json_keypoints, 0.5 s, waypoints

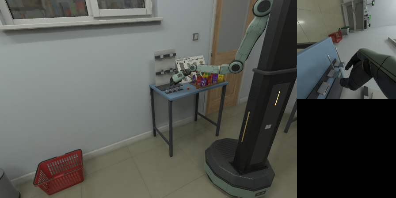R 493 473 92, 69 16 -71, -23 97 0, 19, tips 20 30 149, 20 83 151, 8 52 89, -14 48 80. Base. Camera -875 985 622, 89 -16 -43, -21 -98 -8
{"arm": {"points": [410.2, 453.7, 176.6, 497.3, 454.7, 91.8, 488.4, 492.3, 91.9], "thumb": [19.7, 29.8, 148.9], "index": [20.3, 83.2, 150.5], "middle": [8.3, 51.9, 89.3], "ring": [-13.6, 48.5, 79.5]}, "base": [0.0, 0.0, 0.000]}

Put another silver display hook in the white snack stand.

{"arm": {"points": [423.7, 457.6, 141.4, 510.8, 458.0, 56.6, 502.2, 495.6, 56.7], "thumb": [19.8, 29.9, 148.9], "index": [20.3, 83.0, 150.5], "middle": [8.0, 52.0, 89.4], "ring": [-13.6, 48.1, 79.6]}}
